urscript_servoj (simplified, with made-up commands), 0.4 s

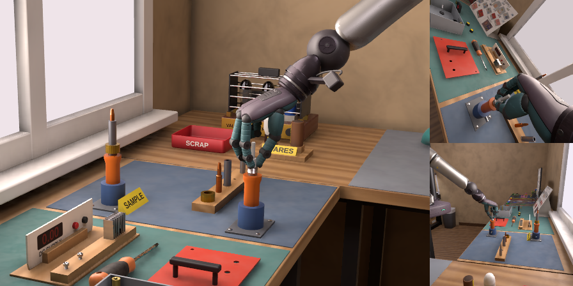R joints 29 45 55 111 -18 8 -37, 503 213 128, 8 8 -99, 50 86 11, 1, tips 15 38 123, 23 54 125, 5 53 124, -10 42 57, -22 42 51. Torso joints 644. Camera -308 1147 471, 68 -69 -25, -71 -70 2
servoj([0.5051, 0.7809, 0.9532, 1.9433, -0.3128, 0.1480, -0.6475])
rq_move(252)
set_thumb([0.015, 0.038, 0.123])
set_index([0.023, 0.054, 0.125])
set_middle([0.005, 0.053, 0.124])
set_ring([-0.010, 0.042, 0.057])
set_little([-0.022, 0.042, 0.051])
set_torso([0.644])

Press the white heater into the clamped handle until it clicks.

servoj([0.5037, 0.7799, 0.9517, 1.9416, -0.3123, 0.1556, -0.6464])
rq_move(255)
set_thumb([0.019, 0.066, 0.111])
set_index([0.020, 0.039, 0.119])
set_middle([0.005, 0.041, 0.118])
set_ring([-0.010, 0.044, 0.056])
set_torso([0.643])
